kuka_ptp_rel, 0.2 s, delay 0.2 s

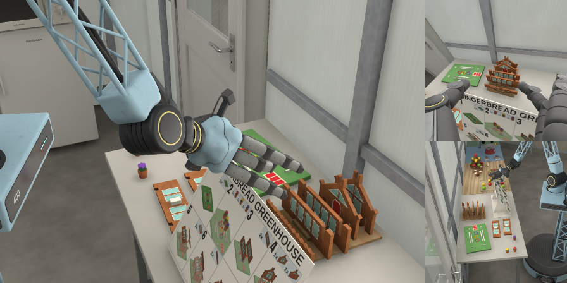R joints 42 22 25 136 102 43 -55, 648 8 351, 65 57 -50, 59 -80 -15, 104, tips 0 -69 176, 30 122 160, 0 58 178, -30 122 160. Torso joints 619. Camera 550 -838 879, 2 86 -52, 100 -4 -2

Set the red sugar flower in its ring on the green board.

PTP_REL {A1 -5.43, A2 1.37, A3 1.91, A4 -0.95, A5 6.97, A6 -4.61, A7 -3.70}
GRIP(73.8)
SET_thumb({thumb_x 0.0, thumb_y 5.0, thumb_z 0.2})
SET_middle({middle_x 0.0, middle_y -6.5, middle_z 0.0})
